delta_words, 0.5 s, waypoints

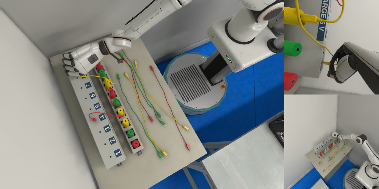R -306 708 378, -87 44 23, -35 -20 -92, 0, tips 23 55 154, 27 75 155, 9 61 94, -14 58 84, -30 58 76. Base. Camera 891, 7 95 31, 100 -7 0

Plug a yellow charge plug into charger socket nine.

R right 3 down 8 near 2 tipnear 1 tipleft 1 open 1t505523487i504481488m500503495r499503495l500501497 B500500500
